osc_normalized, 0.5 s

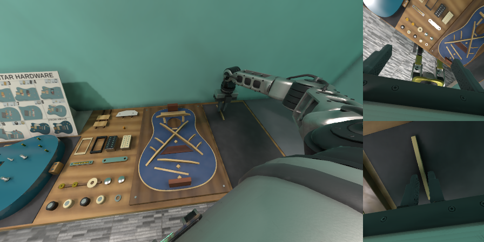R 453 -517 29, 0 0 -100, -41 -91 0, 18. L 458 159 497, 0 0 -100, 0 -100 0, 110. Base. Head -31 46. Camera 109 -41 492, 59 -35 -72, -51 -86 0

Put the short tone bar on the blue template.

[0.000, 0.001, -0.065, 0.000, 0.000, 0.000, 0.68, 0.000, 0.000, 0.000, 0.000, 0.000, 0.000, -1.00, 0.000, 0.000, 0.000, 0.000, 0.000]
